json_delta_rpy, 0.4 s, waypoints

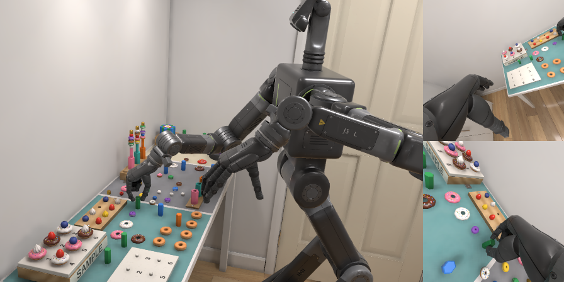R 529 -33 842, 0 0 -100, 99 17 0, 7, tips 15 32 125, 16 65 125, 6 43 74, -10 40 66, -21 39 59. L 277 440 1112, 0 0 -100, -100 0 0, 96, tips 15 12 123, 21 -106 124, 4 -106 125, -13 -107 122, -28 -104 102. Base. Camera 409 1195 1503, -9 -94 -33, -99 7 7

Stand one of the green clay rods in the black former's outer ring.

{"right": {"position": {"x": 0.0, "y": -0.3, "z": -0.4}, "rotation": {"roll": 0.1, "pitch": 0.0, "yaw": -0.5}, "grip": 0.00, "thumb": {"thumb_x": 0.0, "thumb_y": 6.9, "thumb_z": -1.7}, "index": {"index_x": 0.4, "index_y": -5.9, "index_z": -1.1}, "middle": {"middle_x": 0.0, "middle_y": 0.2, "middle_z": -0.2}, "ring": {"ring_x": -0.1, "ring_y": -0.1, "ring_z": 0.0}, "little": {"little_x": -0.4, "little_y": 0.0, "little_z": -0.6}}, "left": {"position": {"x": -0.2, "y": -0.2, "z": 0.4}, "rotation": {"roll": 0.1, "pitch": 0.0, "yaw": 0.0}}, "base": {"forward": -0.3, "left": -0.4, "turn_left": 0.0}}
